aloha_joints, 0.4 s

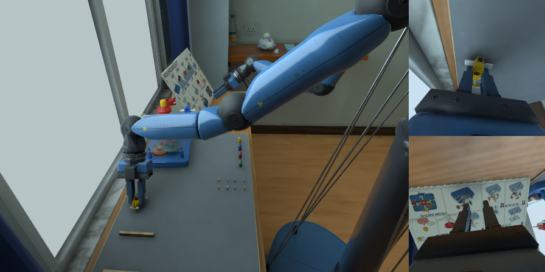R joints 13 11 89 32 -63 -44, 647 -237 968, 67 33 -66, -44 90 0, 30. L joints 13 41 41 -25 -86 102, 600 437 904, -17 39 -91, -92 -39 0, 22. Torso joints 778. Base. Camera 132 819 1502, 41 -73 -55, -88 -47 -4
[0.236, 0.710, 0.710, -0.433, -1.504, 1.779, 0.23, 0.225, 0.199, 1.554, 0.564, -1.098, -0.775, 0.31, 0.778, 0.000, 0.000, 0.000]

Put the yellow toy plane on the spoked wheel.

[0.221, 0.611, 1.032, -0.422, -1.624, 1.517, 0.00, 0.225, 0.199, 1.553, 0.564, -1.098, -0.775, 0.32, 0.778, 0.000, 0.000, 0.000]
